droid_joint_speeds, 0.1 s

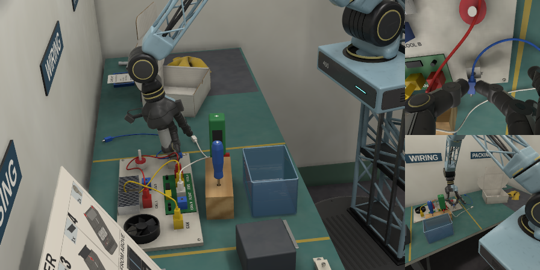R joints -11 46 -12 96 18 53 100, 705 49 65, -23 9 -97, -37 -93 0, 8, tips 0 -18 175, 30 95 176, 0 13 177, -30 103 174. Torso joints 509. Base. Camera 1009 1405 893, -24 -84 -49, -95 30 -5

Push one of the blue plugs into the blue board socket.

[0.05, 0.14, 0.03, -0.17, 0.01, 0.26, 0.01, 1.00, 0.000, 0.000, 0.000, 0.000, 0.000, 0.000, 0.000, 0.000, 0.000, 0.000, 0.000, 0.000, -0.002, 0.000, 0.000, 0.00]
